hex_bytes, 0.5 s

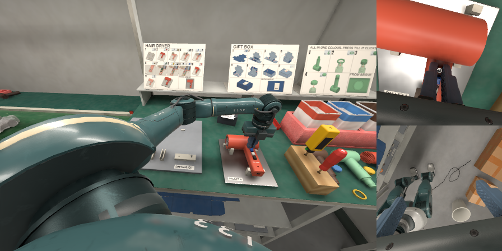R 394 147 -139, 0 100 0, 68 0 -73, 110. L 286 432 390, 1 100 0, 100 -1 -8, 8. Base. Head 47 39. Camera 521, 0 63 78, 100 0 0

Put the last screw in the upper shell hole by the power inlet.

8008008008008008000008017FA7F2800800800CA3800800800800800
